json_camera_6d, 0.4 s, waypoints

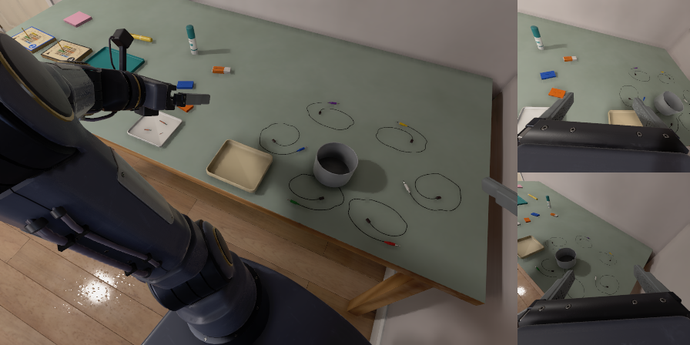R 377 -1 377, -6 -45 89, 93 -36 -11, 110. L -165 -176 618, 54 -20 82, 82 34 -46, 110. Camera 604, 0 -55 -84
{"right": {"position": [0.377, -0.001, 0.377], "rotation": [-0.370, -0.820, -0.437, 0.927, -0.358, -0.113], "gripper": 0.110}, "left": {"position": [-0.165, -0.176, 0.618], "rotation": [0.189, -0.917, -0.352, 0.821, 0.344, -0.456], "gripper": 0.110}}

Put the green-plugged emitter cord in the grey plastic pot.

{"right": {"position": [0.377, -0.001, 0.377], "rotation": [-0.370, -0.820, -0.437, 0.927, -0.358, -0.113], "gripper": 0.110}, "left": {"position": [-0.156, -0.172, 0.616], "rotation": [0.189, -0.917, -0.352, 0.821, 0.344, -0.456], "gripper": 0.070}}
